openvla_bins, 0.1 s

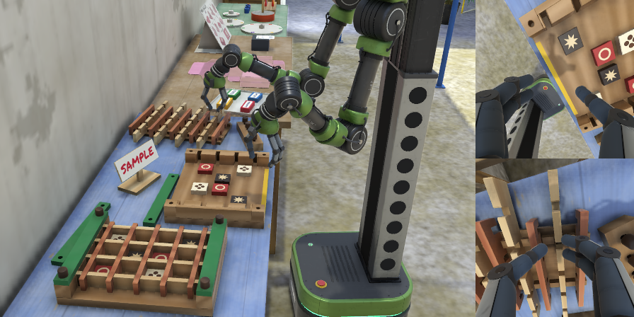R -95 -214 2167, -1 89 46, 97 12 -21, 20, tips 0 -19 145, 12 18 146, -12 18 147. L 75 -2 1589, -4 89 45, -79 -30 53, 59, tips 0 39 146, 12 -38 147, -12 -38 147. Base. Camera 914, 1 -88 -47

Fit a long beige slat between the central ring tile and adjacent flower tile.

128 128 128 128 128 128 39 128 128 128 128 128 128 128 128 128 128 128 128 128 128 128 121 128 128 128 128 128 128 128 128 128 123 121 128
